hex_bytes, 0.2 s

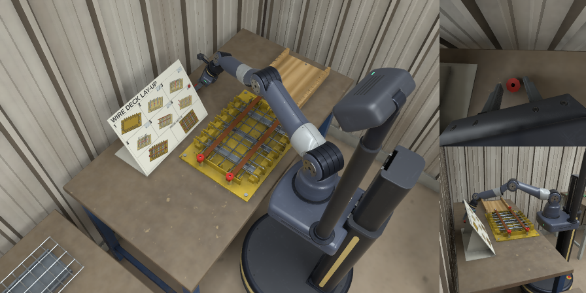R -104 1350 1336, -54 83 15, 28 1 96, 46. Base. Camera 2220, 0 81 58, 100 0 0

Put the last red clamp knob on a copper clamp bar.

7BA7FE85A7F08007F5F2D800800800
